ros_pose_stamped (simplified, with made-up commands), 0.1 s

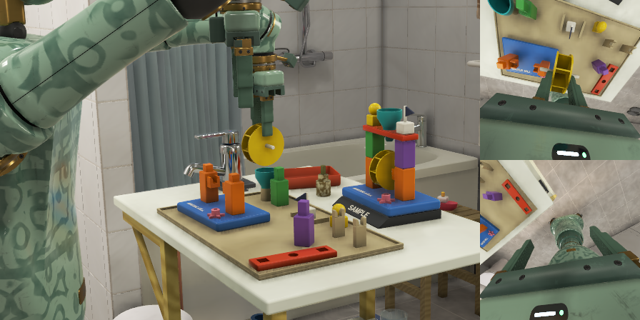R 412 14 339, 0 0 -100, 0 -100 0, 110. L 475 438 211, 1 1 -100, 41 -91 0, 29. Base. Camera 342 -1116 485, 5 98 -21, 100 -6 -4
right_pose: {position: {x: 0.4115, y: 0.0138, z: 0.3395}, orientation: {x: -1.000, y: 0.000, z: 0.001, w: 0.000}}
right_gripper: {position: 0.1100}
left_pose: {position: {x: 0.4751, y: 0.4378, z: 0.2111}, orientation: {x: -0.977, y: -0.212, z: -0.004, w: 0.003}}
left_gripper: {position: 0.0294}
base: {forward: 0.0000, left: 0.0000, turn_left: 0.000}

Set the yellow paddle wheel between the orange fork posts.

right_pose: {position: {x: 0.4115, y: 0.0137, z: 0.3395}, orientation: {x: -1.000, y: 0.000, z: 0.001, w: 0.000}}
left_pose: {position: {x: 0.4342, y: 0.4743, z: 0.2117}, orientation: {x: -0.976, y: -0.216, z: 0.001, w: 0.002}}
left_gripper: {position: 0.0265}
base: {forward: 0.0001, left: -0.0001, turn_left: 0.000}
